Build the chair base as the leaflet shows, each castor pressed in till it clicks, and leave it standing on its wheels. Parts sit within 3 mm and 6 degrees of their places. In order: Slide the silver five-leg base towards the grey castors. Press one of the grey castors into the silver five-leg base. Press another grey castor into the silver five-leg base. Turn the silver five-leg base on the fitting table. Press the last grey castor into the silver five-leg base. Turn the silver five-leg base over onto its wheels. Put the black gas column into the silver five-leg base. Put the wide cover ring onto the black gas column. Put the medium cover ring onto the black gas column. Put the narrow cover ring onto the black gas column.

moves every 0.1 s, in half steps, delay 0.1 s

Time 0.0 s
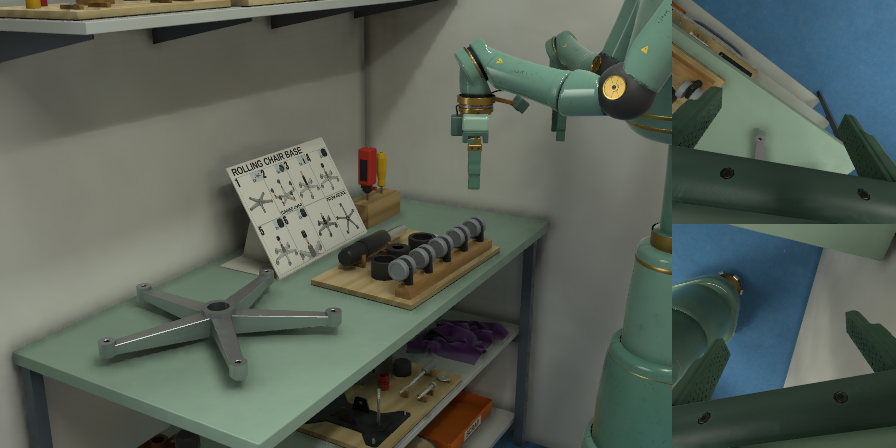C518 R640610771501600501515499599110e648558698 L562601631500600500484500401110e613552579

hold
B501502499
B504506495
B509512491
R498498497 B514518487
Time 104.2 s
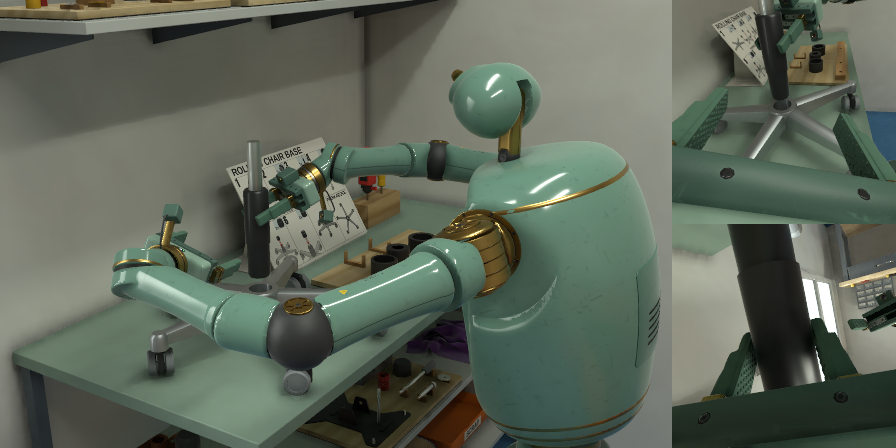C518 R454621637421537451553500415050e555610707 L443618584534517592586534462100e485615493

R506530502
R504530501
R503522500
R503520500
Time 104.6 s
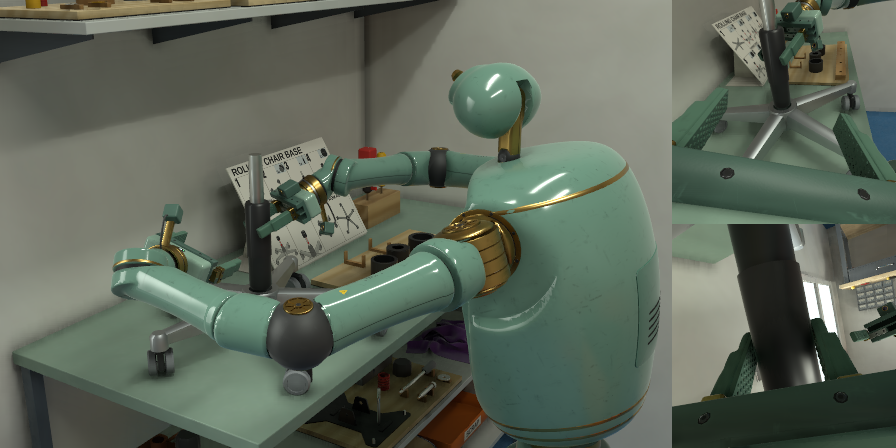C518 R455627638421537451553500415050e556614708 L443618584534517592586533462100e485615493

R503520500
R503532500
R503540500
R503546500
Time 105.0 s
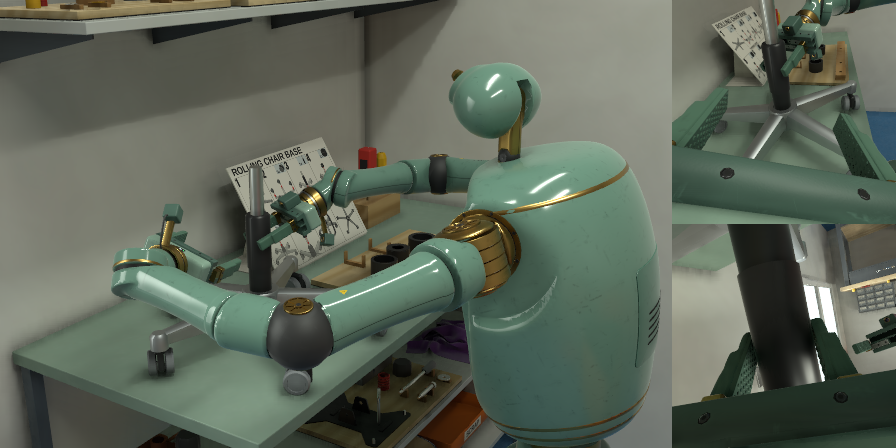C518 R455635638421537451553500415050e556618707 L443618584534517592586533462100e485615493

R503544500
R504536498
R504524498
R503512500
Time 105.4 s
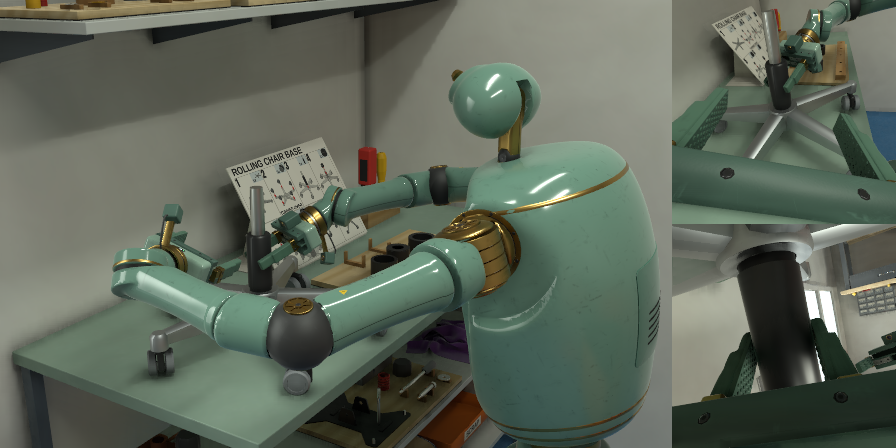C518 R455644638421537451553500415050e557624707 L443618584534517592586533462100e485615493

R503506500
R503504500
hold
hold
R501496501
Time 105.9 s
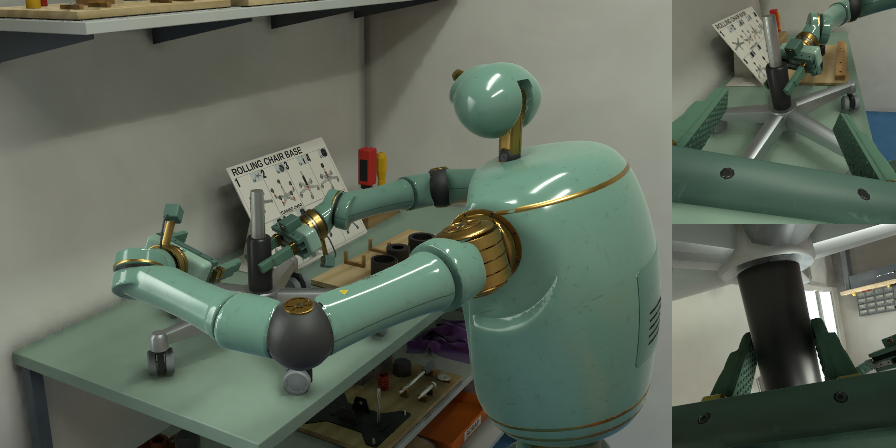C518 R455646638421537451553500415050e557625706 L443618584534517592586534462100e485615493

hold
hold
R503496500
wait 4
R503498500500500500520
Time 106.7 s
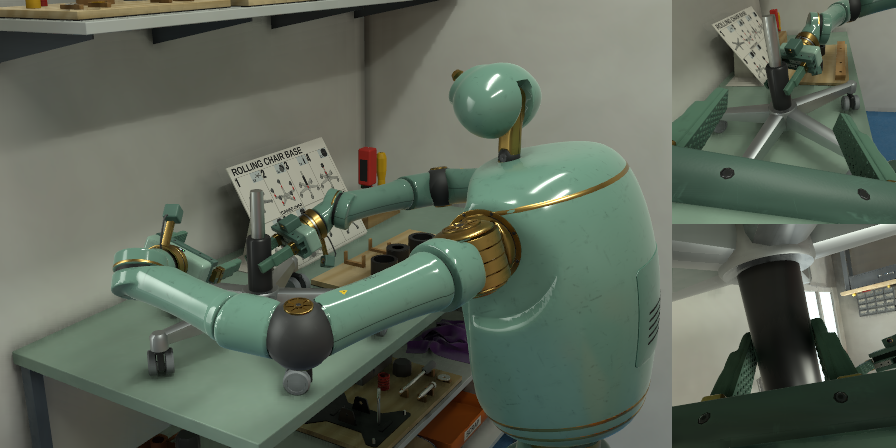C518 R455646638421537451553500415050e557625706 L443618584534517592586534462100e485615493

hold
hold
hold
R504500501
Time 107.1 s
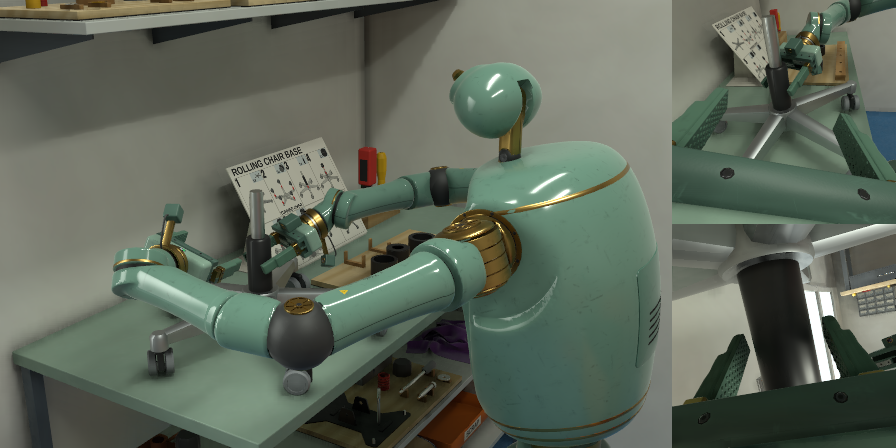C518 R455645638421537451553500415070e557625707 L443618584534517592586534462100e485615493

R515496508
R529488518
R548476530
R563466540
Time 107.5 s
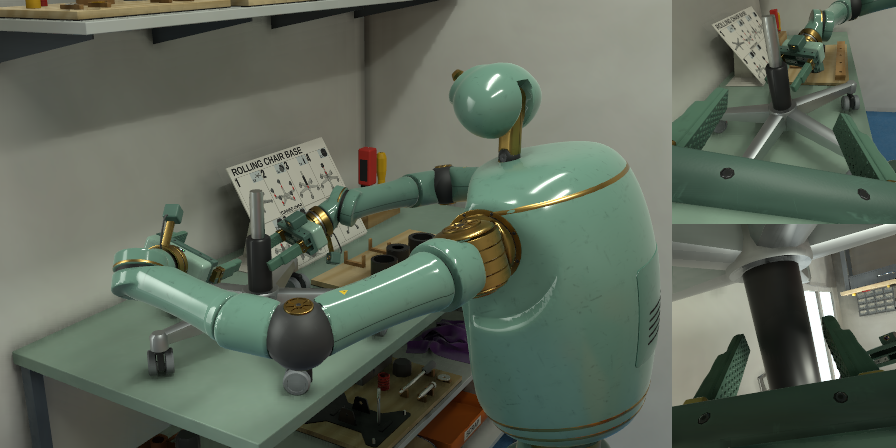C518 R458645639421537451553500415070e560624709 L443618584534517592586534462100e485615493

R571464550500504500500
R574472558499508499503
R574490571498518496500
R573508584500526492500
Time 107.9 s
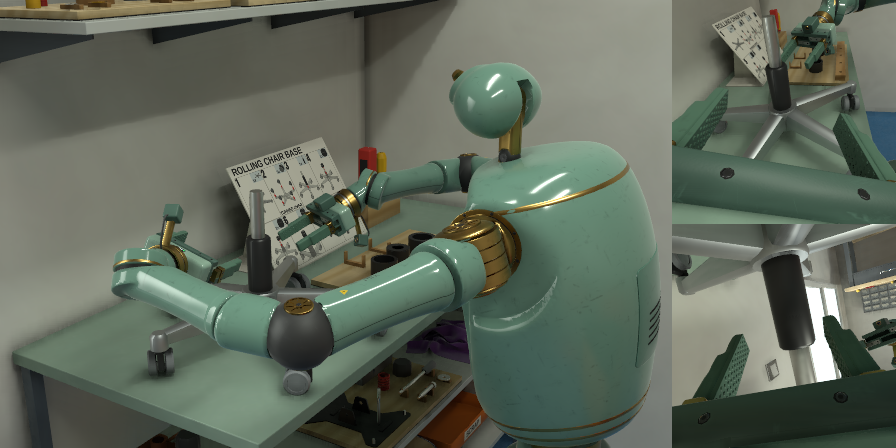C518 R474638652419537454549499413073e575620718 L443618584534517592586534462100e485615493

R572518591500532492500
R571520592500534492500
R569520594500534492500
R571520595500534492504
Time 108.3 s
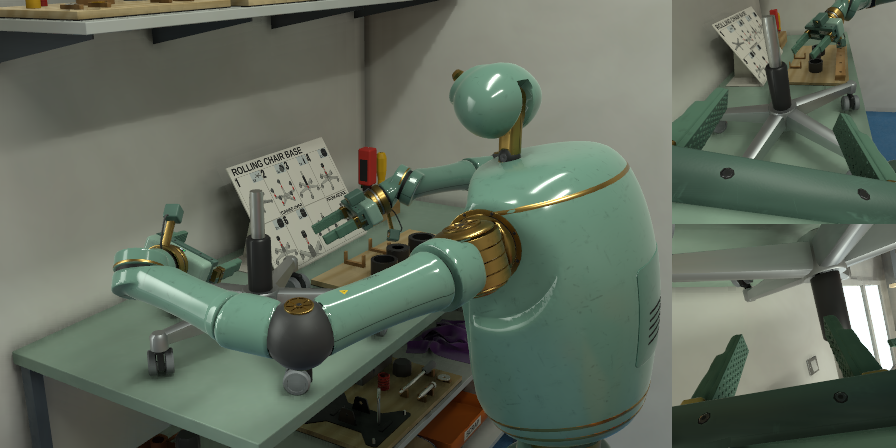C518 R489641671413542474527497404073e595620723 L443618584534517592586534462100e485615493

R574522595500534492500
R574522595500534492503
R574520595500534492500
R574520595498534490500
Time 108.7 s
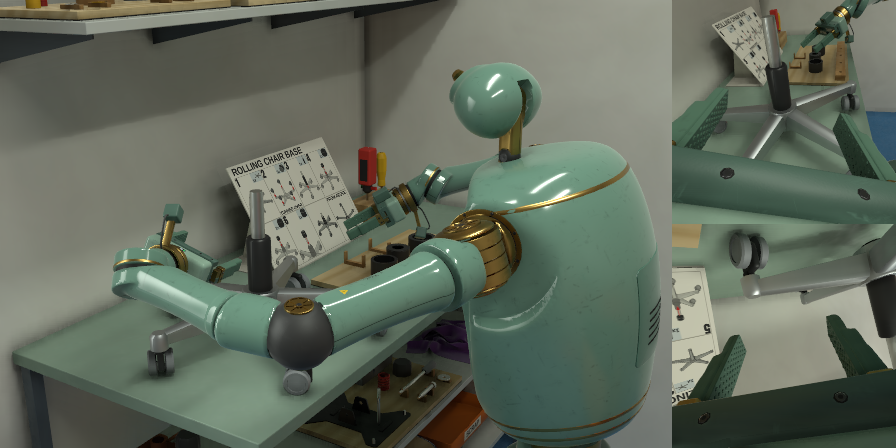C518 R504646691412547495503495400077e616617723 L443618584534517592586534462100e485615493

R575522593498534490500
R576522595500534492503
R576520595500534492500
R575520593500534492500
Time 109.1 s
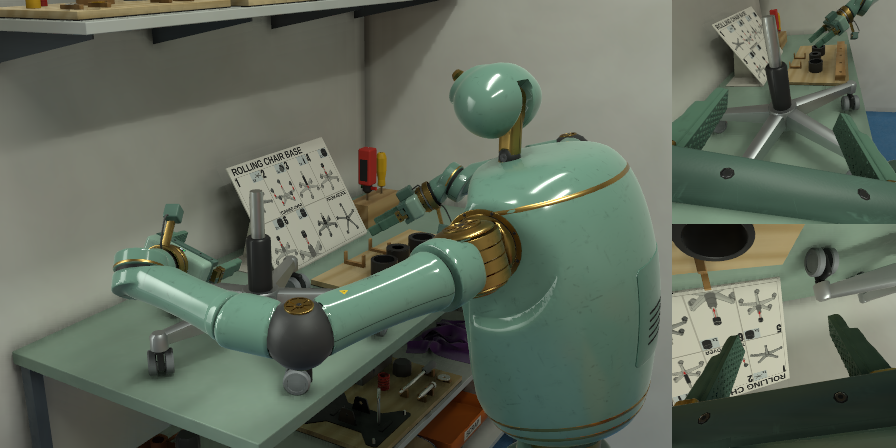C518 R520650711416553516478495403080e633609719 L443618584534517592586534462100e485615493

R576520595500534492500
R578522593500534492503
R578520593500534492500e538478475
R578520590500534492500e531484477
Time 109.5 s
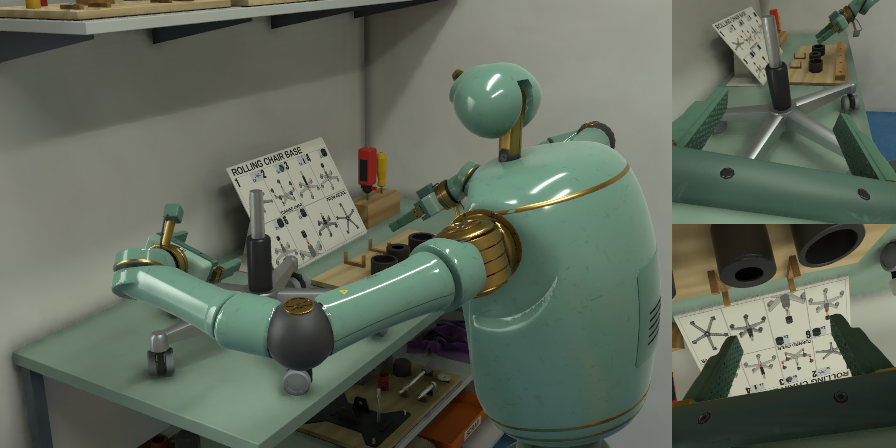C518 R534654728424557533458496410083e645602713 L443618584534517592586534462100e485615493

R578518590500534492500e526486480
R574520585500532492500e516488485
R558514567500524492500e511492491
R539510543500516494503
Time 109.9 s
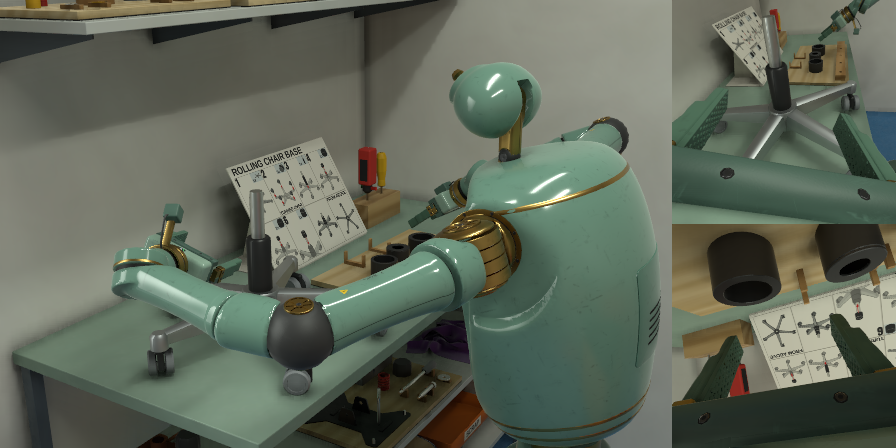C518 R552659749439562550435499424083e651599708 L443618584534517592586534462100e485615493

R518502522
R506500505500504500500
hold
hold
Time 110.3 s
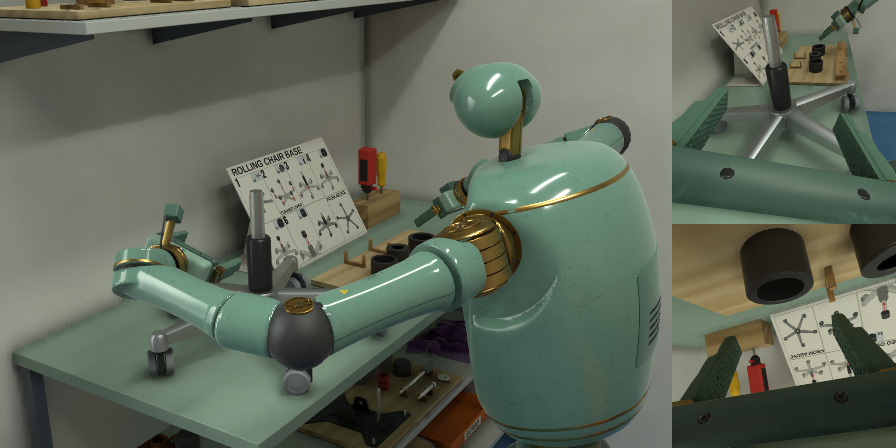C518 R555660753443563554431499428086e651598708 L443618584534517592586534462100e485615493

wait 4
R500500500
R497500500
hold
hold
